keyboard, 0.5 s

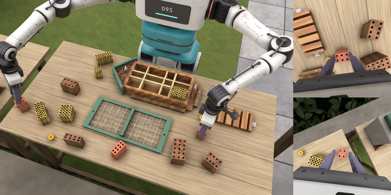R -592 922 620, -22 96 -16, -61 0 79, 56. L 259 966 486, 0 100 0, -44 0 -90, 56. Base. Camera 1029, 0 83 56, 100 -1 0

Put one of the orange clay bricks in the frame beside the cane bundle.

L> a27 r87 w35 q1 x11
